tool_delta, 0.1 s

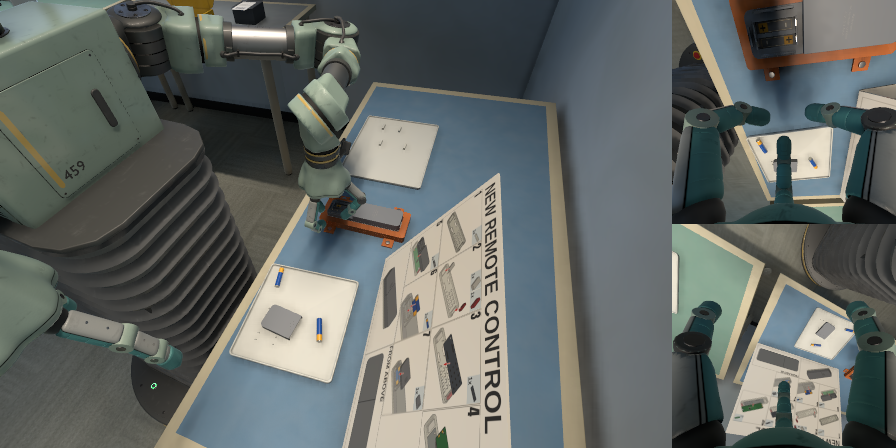R -252 305 106, 0 100 0, 39 0 92, 142, tips 0 -82 147, 71 41 147, -71 41 147. L -47 514 472, -1 100 -1, 100 2 6, 39, tips 0 34 136, 22 -13 133, -21 -12 132. Base. Camera 598, -4 75 66, 100 6 0

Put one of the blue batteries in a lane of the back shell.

R500500500 L486481504500500504492t500492497i497501500m501500500 B500500500
